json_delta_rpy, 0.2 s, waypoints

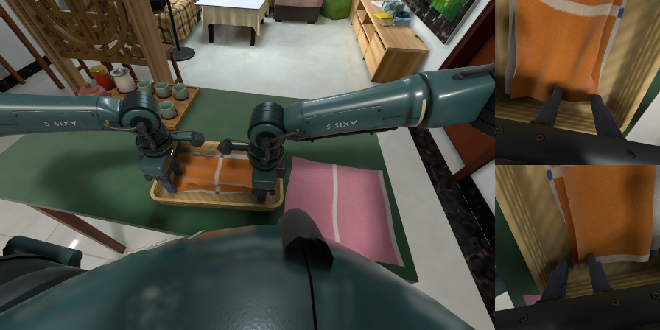R 364 35 22, 1 0 -100, 99 15 1, 30. L 348 261 22, -1 0 -100, -99 -15 1, 44. Base. Head 12 52. Camera 102 15 456, 60 13 -79, 21 -98 0

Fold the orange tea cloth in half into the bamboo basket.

{"right": {"position": {"x": -2.0, "y": -0.4, "z": -2.0}, "rotation": {"roll": -0.2, "pitch": 0.6, "yaw": -0.2}}, "left": {"position": {"x": 0.4, "y": -0.8, "z": -1.7}, "rotation": {"roll": 0.0, "pitch": -0.1, "yaw": -0.4}, "grip": 0.41}, "base": {"forward": 0.0, "left": -0.4, "turn_left": 0.0}, "head": {"pan": -0.2, "tilt": -0.1}}
